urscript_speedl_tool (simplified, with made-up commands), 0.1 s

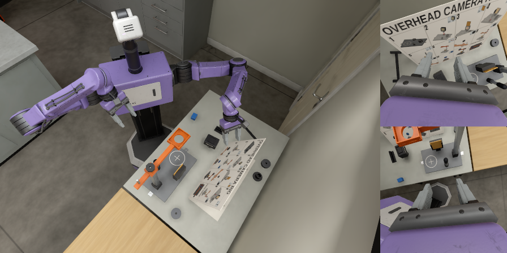R -231 781 452, 36 89 -28, -62 0 -79, 60. L 248 881 410, 20 87 -45, -92 0 -39, 55. Base. Camera 1166, 5 88 47, 100 -5 0

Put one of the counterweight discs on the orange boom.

right: speedl(in_tool([0.000, 0.000, 0.000, 0.00, 0.00, 0.00]), a=5)
right: rq_move(91)
left: speedl(in_tool([-0.052, -0.098, 0.001, -0.07, -0.02, -0.04]), a=5)
left: rq_move(39)
set_base([0.000, 0.000, 0.00])
